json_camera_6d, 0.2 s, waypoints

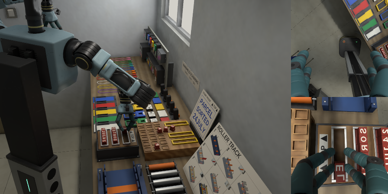R -109 168 1448, -2 100 3, -98 -1 -20, 15, tips 19 -16 131, 19 16 131, -19 16 132, -19 -16 132. L -520 -339 1498, -2 87 49, 91 22 -36, 112, tips 19 66 131, 19 -66 131, -19 -66 131, -19 66 131. Base. Camera 911, 2 -87 -49
{"right": {"position": [-0.109, 0.168, 1.448], "rotation": [0.202, 0.032, -0.979, -0.979, -0.013, -0.202], "gripper": 0.015, "thumb": [0.019, -0.016, 0.131], "index": [0.019, 0.016, 0.131], "middle": [-0.019, 0.016, 0.132], "ring": [-0.019, -0.016, 0.132]}, "left": {"position": [-0.520, -0.339, 1.498], "rotation": [0.420, -0.435, 0.796, 0.907, 0.221, -0.358], "gripper": 0.112, "thumb": [0.019, 0.066, 0.131], "index": [0.019, -0.066, 0.131], "middle": [-0.019, -0.066, 0.131], "ring": [-0.019, 0.066, 0.131]}, "base": [0.000, 0.000, 0.000]}

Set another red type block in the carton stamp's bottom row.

{"right": {"position": [-0.113, 0.173, 1.451], "rotation": [0.166, 0.036, -0.985, -0.985, 0.057, -0.164], "gripper": 0.015, "thumb": [0.019, -0.015, 0.131], "index": [0.019, 0.015, 0.131], "middle": [-0.019, 0.007, 0.129], "ring": [-0.019, -0.008, 0.129]}, "left": {"position": [-0.520, -0.339, 1.498], "rotation": [0.421, -0.435, 0.796, 0.907, 0.221, -0.359], "gripper": 0.112, "thumb": [0.019, 0.066, 0.131], "index": [0.019, -0.066, 0.131], "middle": [-0.019, -0.066, 0.131], "ring": [-0.019, 0.066, 0.131]}, "base": [0.000, 0.000, 0.000]}
